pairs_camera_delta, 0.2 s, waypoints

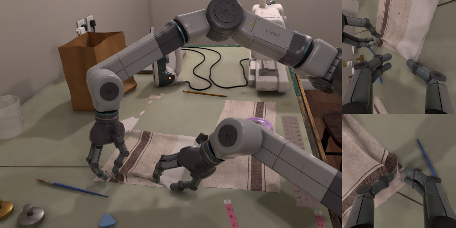R -167 152 940, -3 92 38, -81 20 -55, 20, tips 0 -19 145, 12 18 147, -12 18 147. L -9 166 870, -63 50 59, 75 59 31, 32, tips 0 25 145, 12 -24 147, -12 -24 146. Camera 564, -6 -89 -44

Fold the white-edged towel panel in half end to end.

R: position x=+0 y=+0 z=+0 grip=-8 thumb thumb_x=+0 thumb_y=+5 thumb_z=+0 index index_x=+0 index_y=-5 index_z=+0 middle middle_x=+0 middle_y=-5 middle_z=+0 | L: position x=+0 y=+1 z=+0 grip=+4 thumb thumb_x=+0 thumb_y=+4 thumb_z=+1 index index_x=+0 index_y=+0 index_z=+0 middle middle_x=+0 middle_y=+0 middle_z=+0
